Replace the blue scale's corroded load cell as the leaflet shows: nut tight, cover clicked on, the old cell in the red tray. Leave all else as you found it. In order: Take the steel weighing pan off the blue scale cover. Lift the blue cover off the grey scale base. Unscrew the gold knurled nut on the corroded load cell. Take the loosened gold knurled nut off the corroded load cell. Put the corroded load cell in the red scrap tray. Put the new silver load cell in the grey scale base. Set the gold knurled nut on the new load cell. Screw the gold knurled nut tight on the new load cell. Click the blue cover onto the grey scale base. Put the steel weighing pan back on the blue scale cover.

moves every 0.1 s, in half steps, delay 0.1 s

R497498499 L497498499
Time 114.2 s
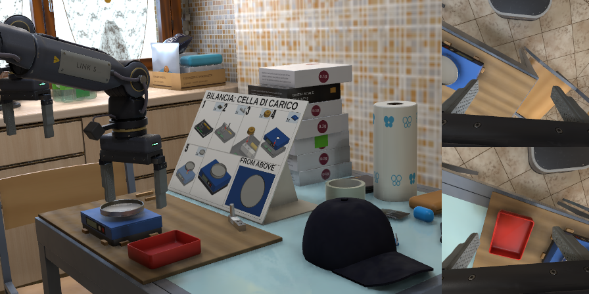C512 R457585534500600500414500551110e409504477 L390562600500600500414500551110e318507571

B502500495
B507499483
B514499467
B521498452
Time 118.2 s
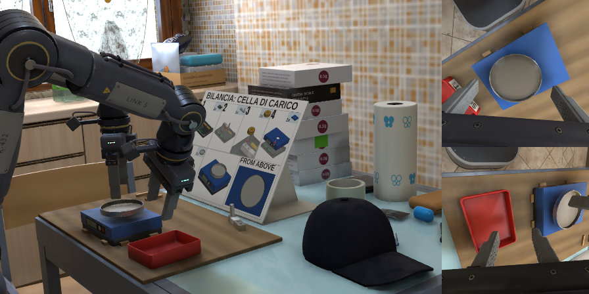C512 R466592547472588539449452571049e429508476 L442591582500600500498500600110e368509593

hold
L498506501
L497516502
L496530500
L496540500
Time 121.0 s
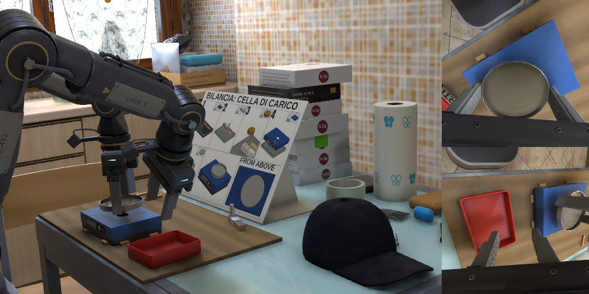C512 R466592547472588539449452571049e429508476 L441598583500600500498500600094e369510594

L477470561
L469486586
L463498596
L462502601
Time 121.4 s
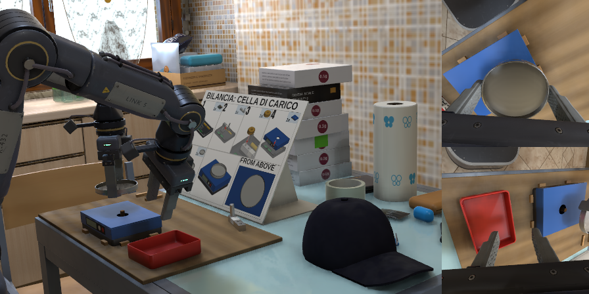C512 R466592547472588539449452571049e429508476 L435595599501600500498500600094e361509599

L462504601
L463506599
L465510595
L470524580
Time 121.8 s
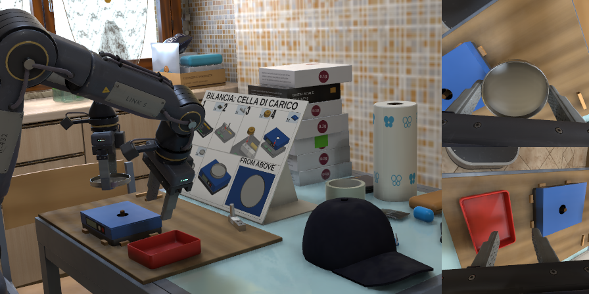C512 R466592547472588539449452571049e429508476 L428597620501600500498500600094e356509605

L478540556
L486554530
L493562511
L497552502
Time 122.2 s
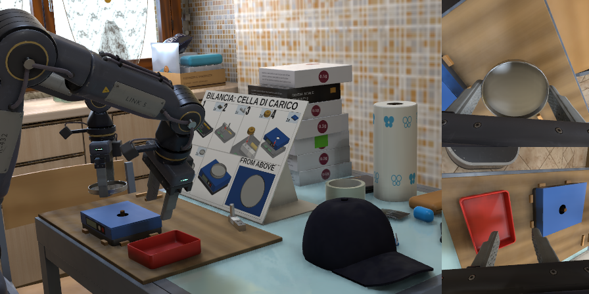C512 R466592547472588539449452571049e429508476 L425607628500600500498500600094e358512609

L498536501
L500520500
L499512498500500500516
hold
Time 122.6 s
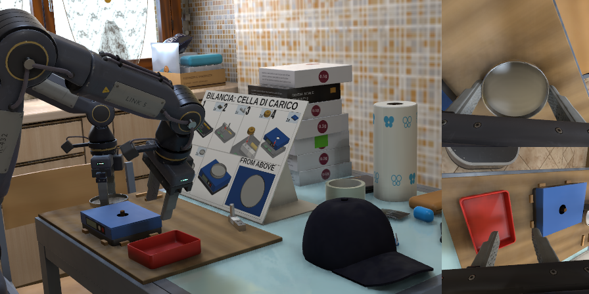C512 R466592547472588539449452571049e429508476 L425613628500600500498500600097e360513610

hold
hold
hold
hold
R492500510500500500520 L497484499
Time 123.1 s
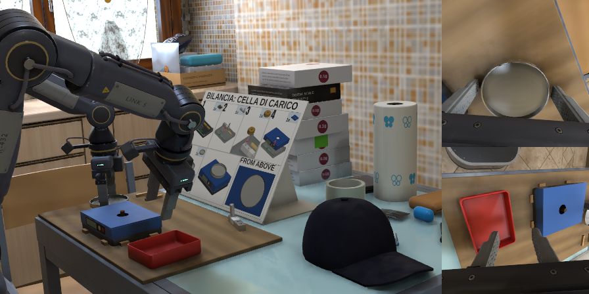C512 R466592547472588539449452571049e429508476 L425613628500600500498500600110e361513610

R484502519 L499468498
R469506538499500498500 L499448494497498499500
R460510553498500497500 L500436486494492499460
R451512566496500498500 L503444470488484496460
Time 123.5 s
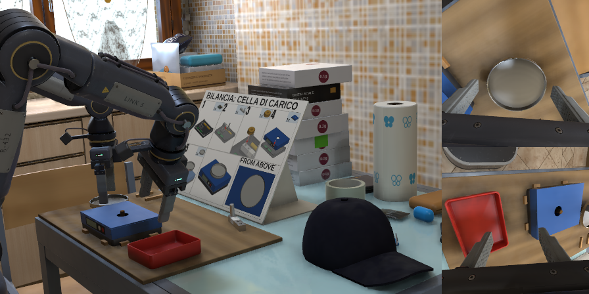C512 R461593555473588538448453572069e430508479 L425604627501600498495502600110e357511608

R448512572496500498500 L505462455480476494460
R447512571 L508482441473468491460
R454512562498500497500 L508492434469462489460
R465508546 L509496428468460490471
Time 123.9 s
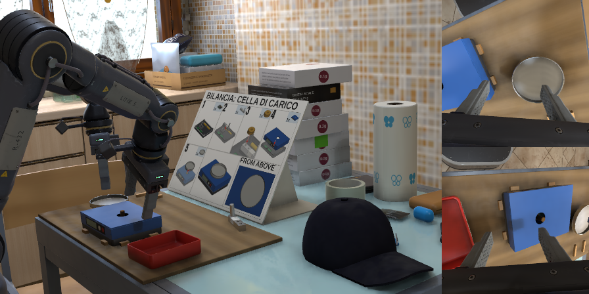C512 R451596569474590536448456573069e432509486 L427599616509598482475520595070e352509607

R476504529 L509496431468462490500
R489500512 L510496433468464490500
R495500503 L508496441472466489500
L507496455479474492500
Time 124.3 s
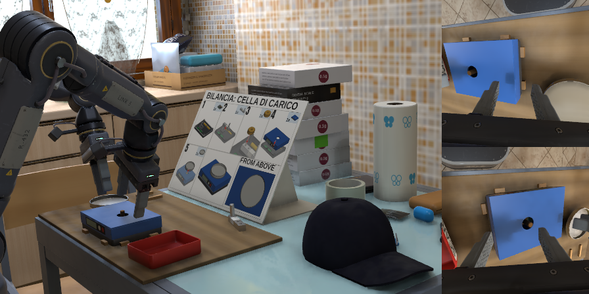C512 R448597573475590536447456573069e432509489 L429598602523591465454542578048e348508607

L505496471485484495500
L502498485492492498500
hold
hold
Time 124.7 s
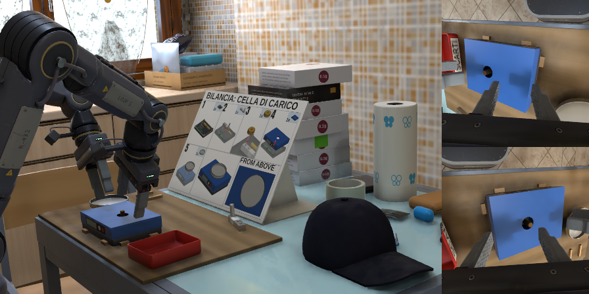C512 R448597573475590536447456573069e433509489 L430598598528588461449548571048e347508607

hold
R499506498 L500506500
R500516500 L501516497
R498530501 L501530497
R498538504500502500500 L501538494
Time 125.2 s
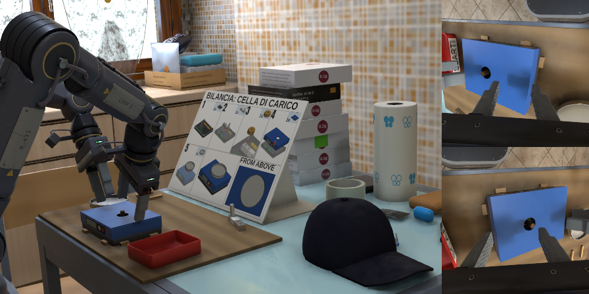C512 R448601573475590536447456573069e434510490 L430601598528588461449548571048e348509608

R494532506 L503534493
R493522507 L504522491
R491510508 L505510490502500499500
R491502508 L505502490
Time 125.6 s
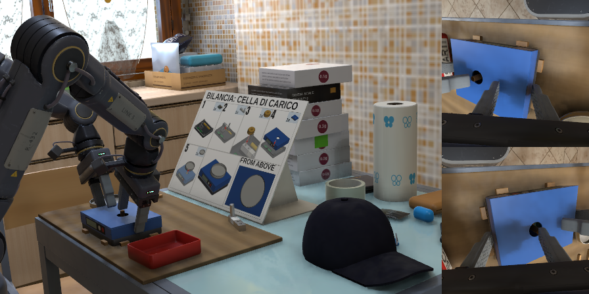C512 R447606575475590535448457574069e436511493 L431607596528588461449548571048e352510609

R492500510 L505500490
R492500510 L505498490
L505498490
hold
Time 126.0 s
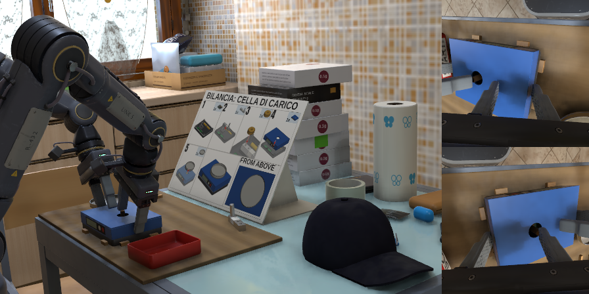C512 R447606575476591534448458574070e436511493 L431607596527589463448546572049e352510608

hold
R491498508500498500500
R491498508498500497500 L505496490
R489496509495500496500 L505494490
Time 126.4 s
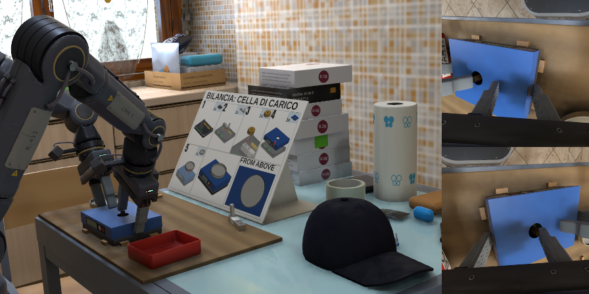C512 R447606575477592532447460575070e435511494 L431607596527589463448546572049e352510608

R491496508495500496500 L504492488
R491498508495498496500 L504492488
R491498508496498498500
R491500508499500498500 L505494490
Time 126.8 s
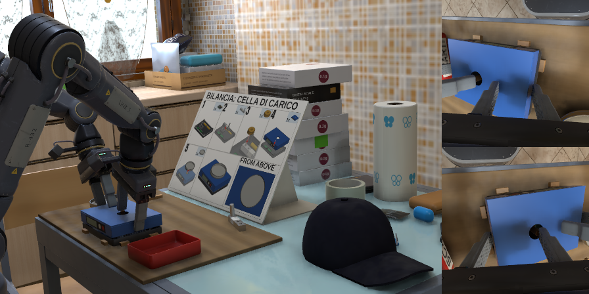C512 R447605575481594527445467577070e434510496 L431606596527589463448546572049e352510608

hold
hold
hold
R491494508 L504490491
R491484508 L504480491
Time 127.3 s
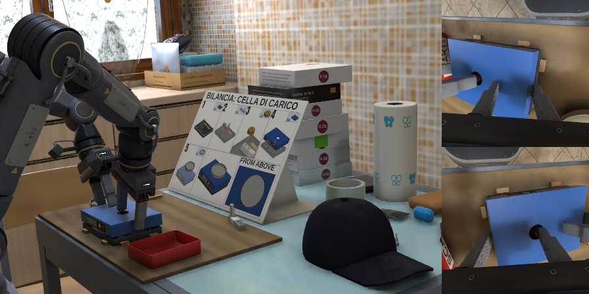C512 R447605575482595526445468577070e433510496 L432606596527589463448546572049e351510608

R492464510 L505462490
R496450512 L509448492
R508448521 L523448502
R526454534 L540454515
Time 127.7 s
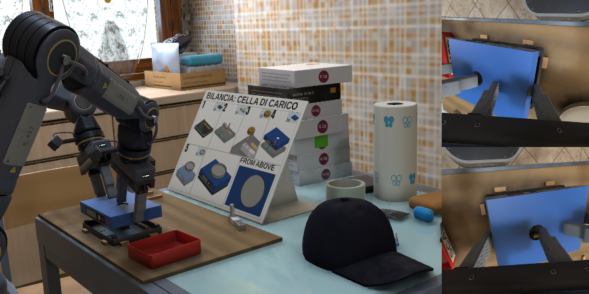C512 R448597576482595526445468578070e432509495 L433597598527589463448546572049e349508606

R548470548 L560470528
R563486560 L576486540
R572496566 L585496546
R572498566 L585500546
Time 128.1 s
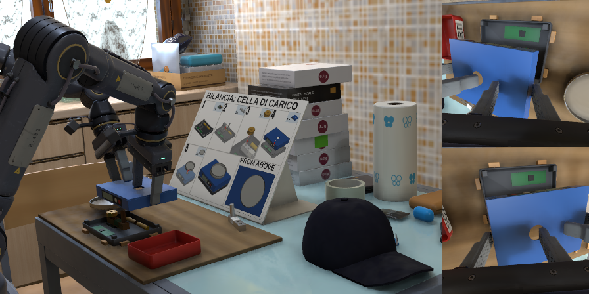C512 R462594586482595526445469578070e438514505 L447594607527589463448546572049e360513610

R566504560 L578506541
R558514556 L573516537
R538534542 L553534524
R521552529 L535550511
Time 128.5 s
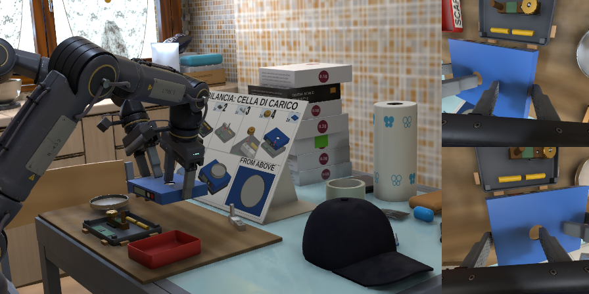C512 R475598596482595526445468578070e446523516 L460598617527589463448546572049e373522614

R506558517 L518558498
R497556511 L509556492
R493540504 L504540491
R494524501 L500524493
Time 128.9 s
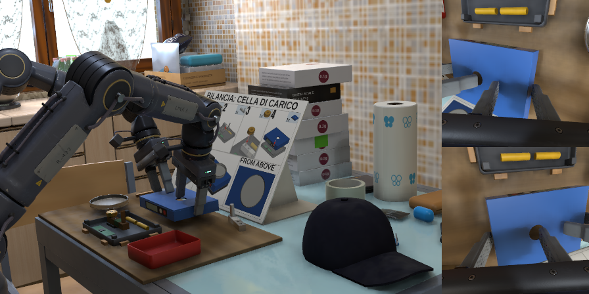C512 R477609597482595526445468578070e449527518 L462609618527589462448546572049e377527617

R499510498 L497510499
R503504493 L495504503
R504500491501500502500 L493500507
R504498491 L493498507
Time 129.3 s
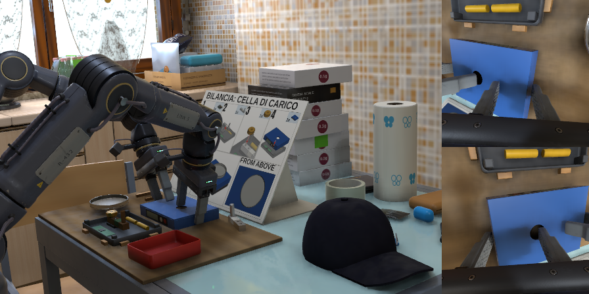C512 R478611596481594527446467577069e450528517 L461611619528588462449547572048e377528618

hold
hold
R499498498
hold
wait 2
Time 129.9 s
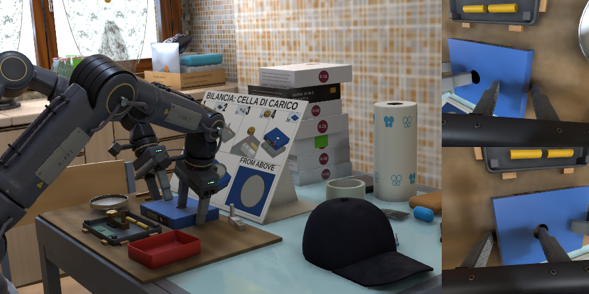C512 R478611595481594527446467577069e450528517 L461611620528588461449548572048e376528618

R499484498 L499482498
R498468497500498500500 L499464498500502500500
R495448489501492497500 L495444496502510496500
R492440476500480493472 L490440492507522493485
R488446454500462486500 L486452485518544487500
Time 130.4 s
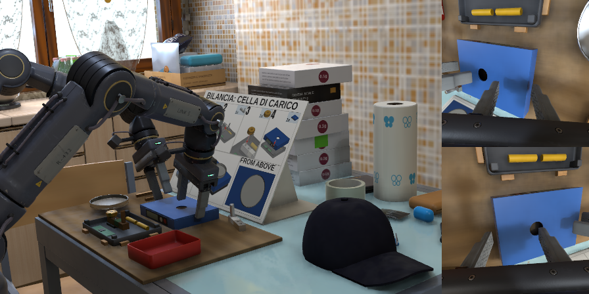C512 R478602593481595526440468573069e448524514 L460601619527588461456547576048e374524617

R484464432499444479500 L481472481525562480500
R482480415497432476500 L478490480528574478500
R480486407497424476500 L476498480530582477500
R478490401497420476500 L476502477532586475500
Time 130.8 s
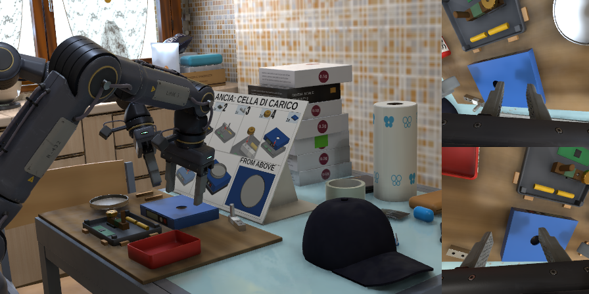C512 R474597577487598518409481537069e443517502 L456598615522591466507533594033e370522616

R477492403493420478500 L476502477530586477500
R477490403492420479500 L476502477529588479500
R479490405491420482500 L475500478526588481500
R481490408489424486500 L475502478524588482500
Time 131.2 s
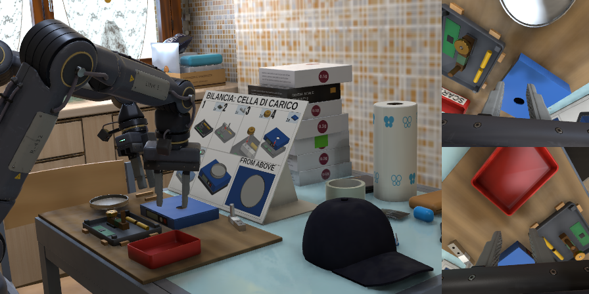C512 R470595559494599509401495488041e435511488 L452599611518594472561511579033e366520616

R483492419488430489500 L476502480525588484500
R485494439492446491500 L476500477525590484500
R491496459494466494500 L476500477524590485500
R493496478496482498500 L476502477521592489500
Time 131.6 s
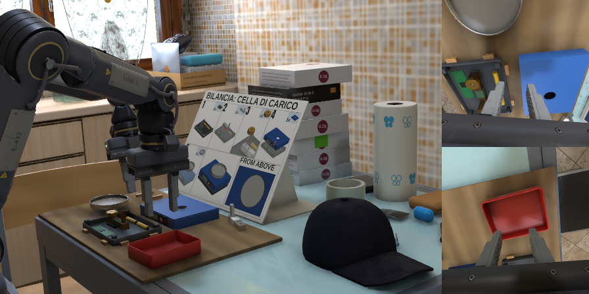C512 R467594543500600501417500444041e429508480 L446599606513597480598490518033e364519617

L476502480521592492500
L475500478519590493500
L475500478517590494500
L476500477516592495500
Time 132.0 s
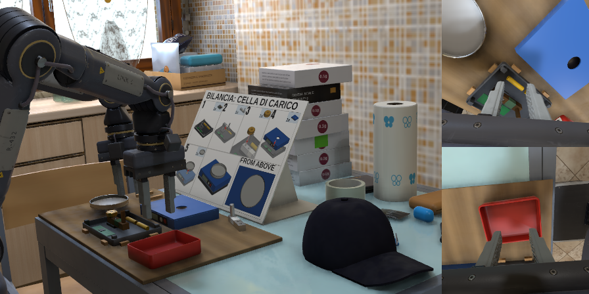C512 R467594542500600500419500442041e429508479 L442600602508599487587487453033e362519617

L476500477516594495500
L475500478515594498500
L475500478513592502500
L475502478513592502500
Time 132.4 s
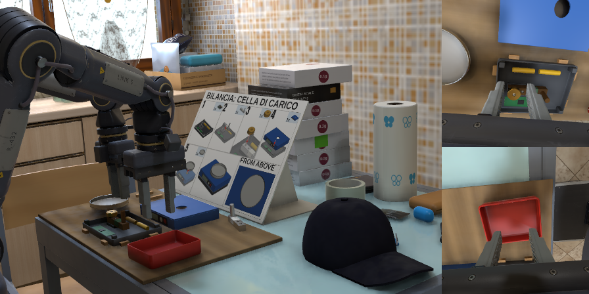C512 R467594542500600500419500442041e429508479 L437600598504600493545492411033e362519618

L478502480511584503500
L483498487508562502500
L489498490506542501500
L492498495503522501500
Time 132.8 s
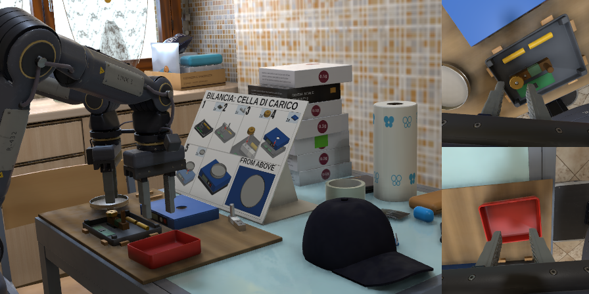C512 R467594542500600500418500442041e429508479 L434600594500600499494499400033e362520619

L496500498
hold
hold
L499504498
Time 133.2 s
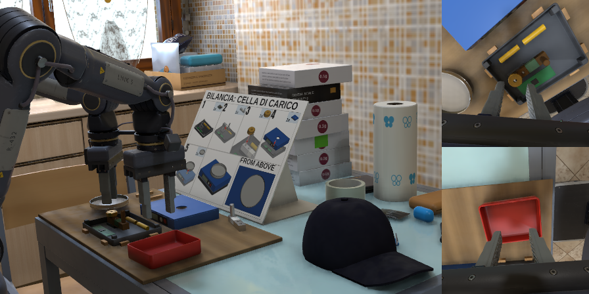C512 R467594542500600500418500442041e429508479 L433600594500600500488500401033e362520619

L500512500
L498522501
L498528501
L498528501
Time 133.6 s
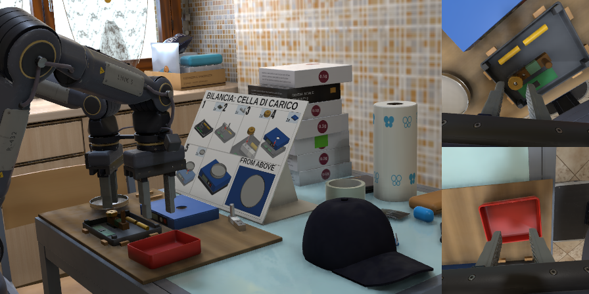C512 R467594542500600500418500442041e429508479 L433605594500600500488500401033e364521620

L500526500
L500518500
L499510498
L497502499
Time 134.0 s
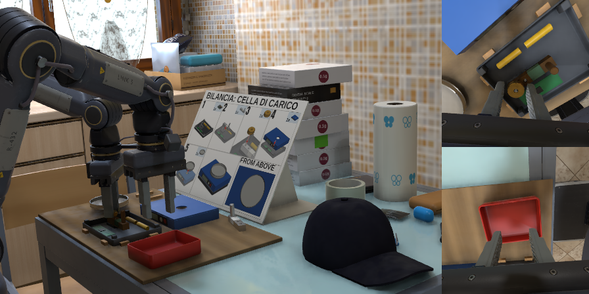C512 R467594542500600500418500442041e429508479 L434609594500600500488500401033e365522621

hold
hold
L499498498500502500467
hold
hold
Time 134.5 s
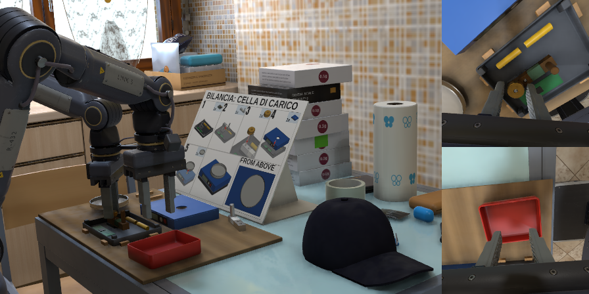C512 R467594542500600500418500442041e429508479 L433609594500600500487500401024e365522621

L498500501
hold
hold
L498500501499454498500
L498500501500408500500
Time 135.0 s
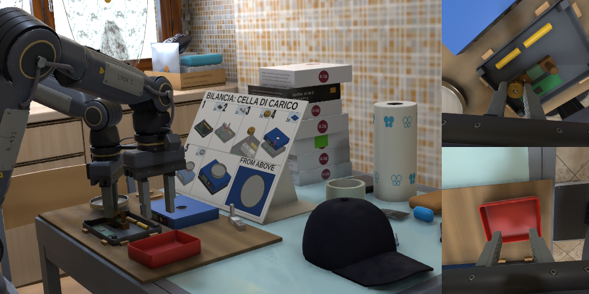C512 R467594542500600500418500442041e429508479 L433609594500600500499500400024e365522620

L498500501500390500500
L498500501500386500500
L498500501502386499500
L498500501502386499500
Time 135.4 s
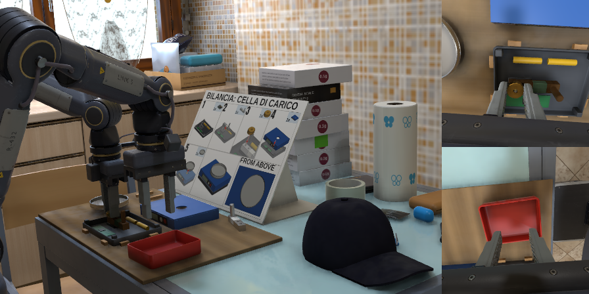C512 R467594542500600500418500442041e429508479 L433609594500600500571500429024e365518614

L498500501500386500500
L498500501500390500500
L498500501500388500500
L498500501500386500500
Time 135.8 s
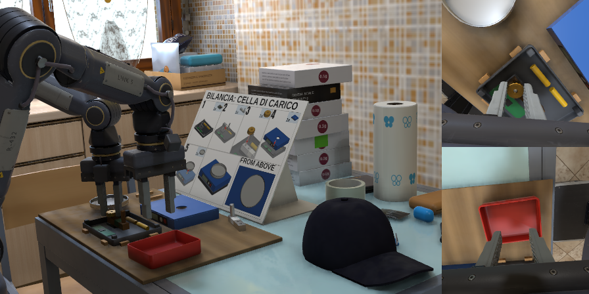C512 R467594542500600500418500442041e429508479 L433609594500600500599500514024e365514609

L498500501500388500500
L498500501500388500500
L498500501500386500500
L498500501500388500500
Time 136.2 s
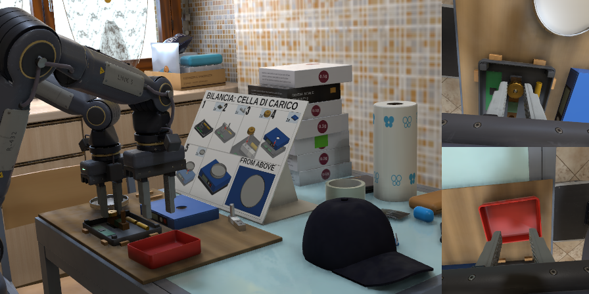C512 R467594542500600500418500442041e429508479 L433609594501600500566500575024e365512603

L498500501500390500500
L498500501500386500500
L498500501500388500500
L498500501500386500500
